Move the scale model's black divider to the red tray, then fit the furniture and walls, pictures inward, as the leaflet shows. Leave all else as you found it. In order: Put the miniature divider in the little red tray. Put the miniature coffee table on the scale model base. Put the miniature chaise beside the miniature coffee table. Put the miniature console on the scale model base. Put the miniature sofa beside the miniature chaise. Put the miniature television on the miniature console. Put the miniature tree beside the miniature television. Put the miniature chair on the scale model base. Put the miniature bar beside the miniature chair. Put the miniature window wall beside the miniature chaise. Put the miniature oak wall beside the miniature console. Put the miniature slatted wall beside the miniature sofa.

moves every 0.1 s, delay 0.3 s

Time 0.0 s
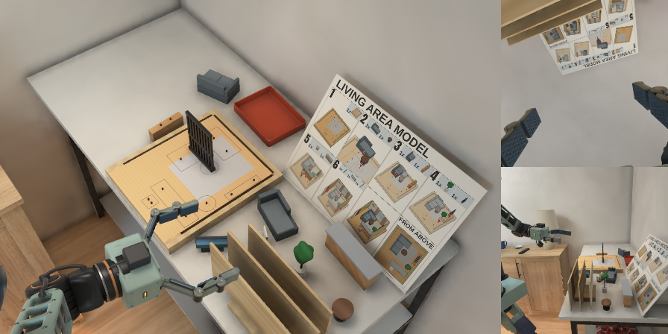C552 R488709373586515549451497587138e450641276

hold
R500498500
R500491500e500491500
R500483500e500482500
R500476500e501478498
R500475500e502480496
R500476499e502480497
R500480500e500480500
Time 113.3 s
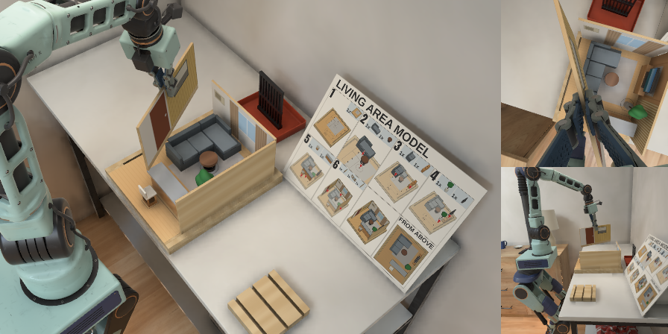C552 R456715473509597522592500461005e414621381

R492543518501518500500e483512541
R496536510501513500500
R499524504501508499500
R500511500501504500500
R500503500
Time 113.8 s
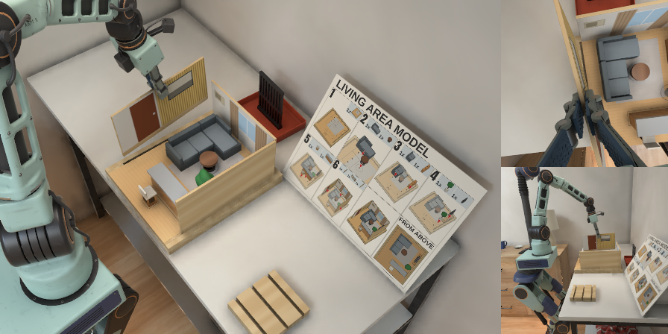C552 R449738490519597516566500425005e405627410

hold
hold
R502501498
R503503497
R503504497
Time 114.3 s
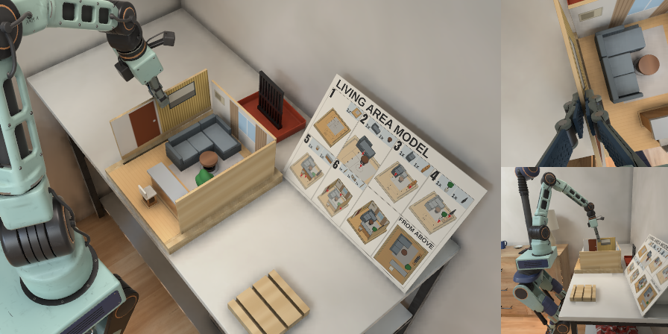C552 R449742490520597516562500421005e405628412

R502503498
R501503499
R501504499
R500504500
R500504500
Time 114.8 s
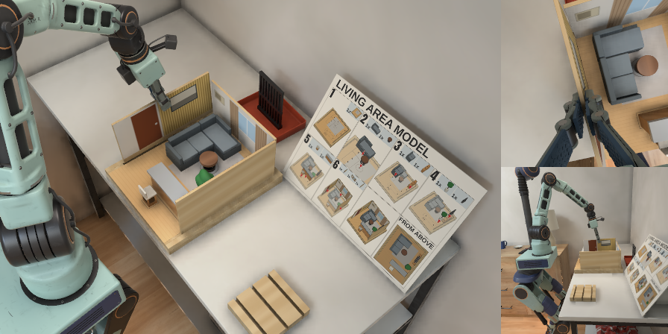C552 R450744489520597516562500421005e405628412

R498503498
R497502497
R499502499
R501504500499500502500
R502505501
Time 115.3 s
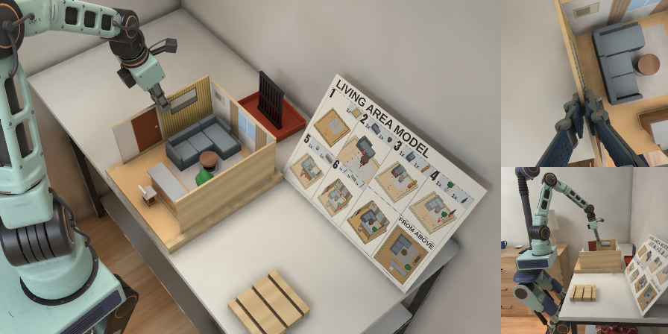C552 R449746489520597516562500421005e405628413

R502506501499500502500
R501506501
R501506501
hold
hold
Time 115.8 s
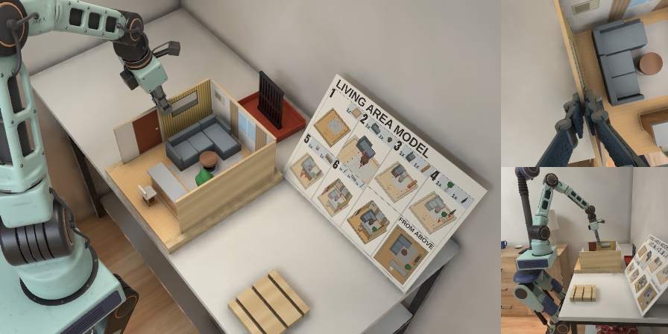C552 R450749489517597514562501421005e406629416

R500501500500500500518
hold
hold
hold
R500498500
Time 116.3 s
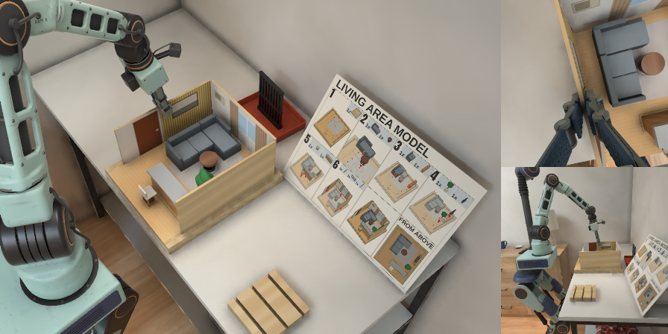C552 R450750489517597515562501421017e406630416

R499489499
R498477498500500500515
R496464497
R495455495500500500540
R493456485500500500540
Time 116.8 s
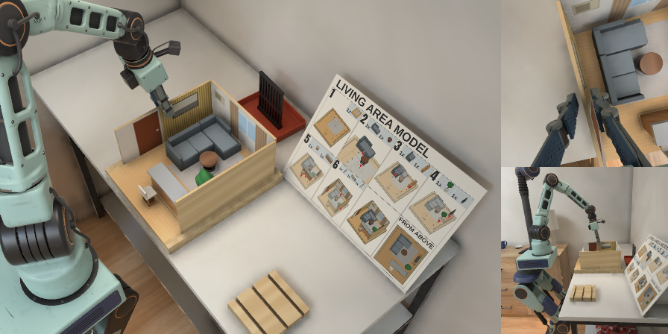C552 R450747489517597515562501421024e406629415

R489461474500500500540
R487473463499500500540
R486482458499501500532
R488485464
R492486477
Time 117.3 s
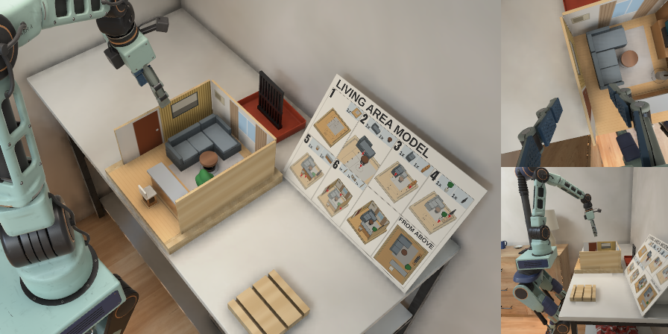C552 R445724478517597515562501421092e410622390

R496492489
R498498496499500500500
hold
hold
hold
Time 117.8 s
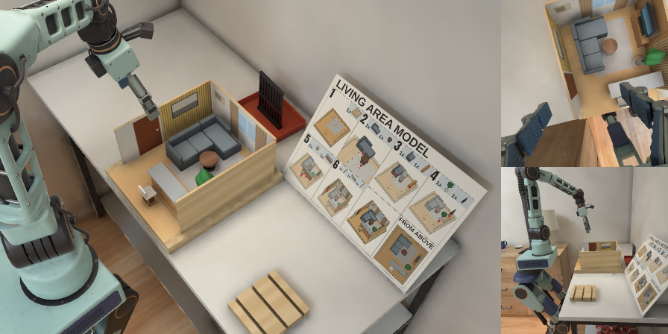C552 R441719467517597515561501421110e416621375

hold
hold
hold
hold
hold
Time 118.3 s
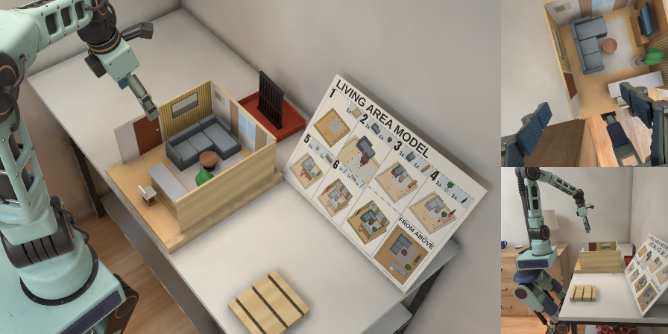C552 R441719467517597515561501421110e415621375

hold
hold
hold
hold
hold
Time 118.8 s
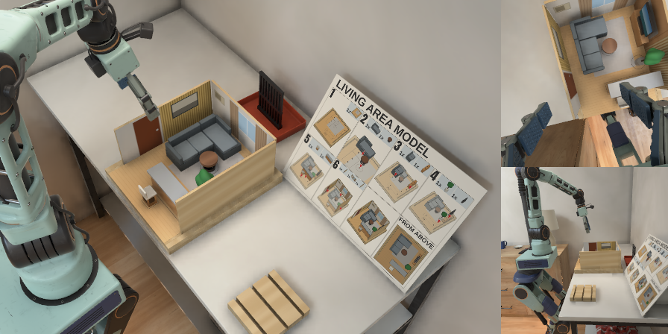C552 R441719467517597515561501421110e415621375

done
